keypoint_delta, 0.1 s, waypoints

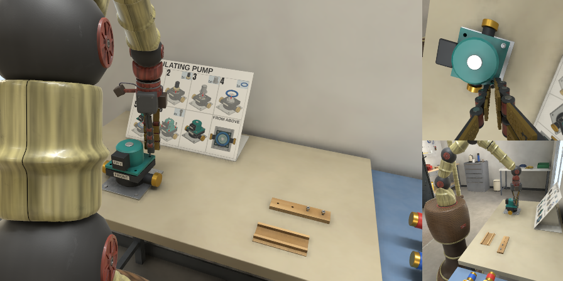R -154 507 860, -1 100 1, 3 -1 100, 8. Base. Camera 618, 2 49 87, 100 -4 0

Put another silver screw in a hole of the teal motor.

R500507500500501508499501493 B500500500
